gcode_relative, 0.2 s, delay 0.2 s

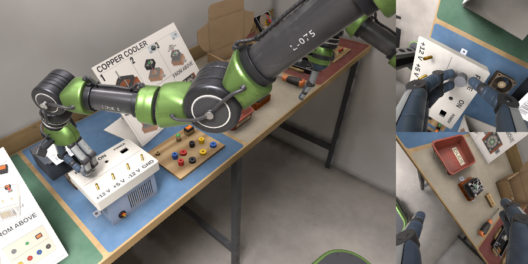R 491 -79 172, 57 14 -81, 80 -30 51, 126, tips 0 -75 146, 12 74 147, -12 74 147. L 561 625 137, -19 -11 -97, 84 49 -22, 23, tips 0 20 145, 12 -20 147, -12 -20 147. Base. Camera -107 679 703, 66 -41 -63, -57 -82 -7

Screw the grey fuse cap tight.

T2 G91 G1 X0.0 Y0.0 Z-1.0 A0.0 B0.0 C-1.6 S13.4
